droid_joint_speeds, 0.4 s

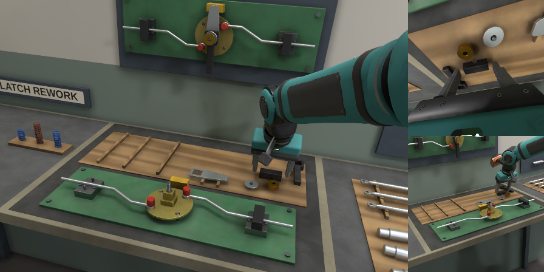R joints -20 -9 124 -10 46 27, 584 162 31, 36 0 -93, 2 100 0, 72. Camera -165 187 480, 87 18 -45, 23 -97 5

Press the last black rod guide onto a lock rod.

[0.00, 0.02, 0.01, 0.00, -0.03, 0.00, 0.34]
